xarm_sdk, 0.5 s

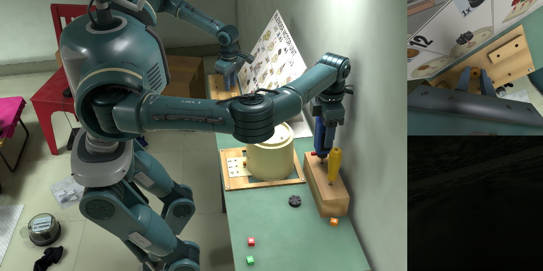R 564 -156 972, 0 0 -100, -3 -100 0, 57. L 373 362 824, 0 1 -100, -72 -69 -1, 23. Base. Camera 217 -1039 1734, 2 78 -63, 99 -8 -7
right.set_servo_cartesian([564.4, -156.3, 972.3, 179.8, -0.2, -1.5])
right.set_gripper_position(440)
left.set_servo_cartesian([372.6, 361.8, 824.4, -179.5, 0.1, -46.3])
left.set_gripper_position(176)
base.move(0.0, 0.0, 0.0)

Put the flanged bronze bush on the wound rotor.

right.set_servo_cartesian([557.9, -156.2, 1046.6, 179.8, -0.3, -1.5])
left.set_servo_cartesian([382.7, 304.4, 869.0, -179.5, 0.1, -46.3])
left.set_gripper_position(0)
base.move(0.0, -0.1, 0.0)
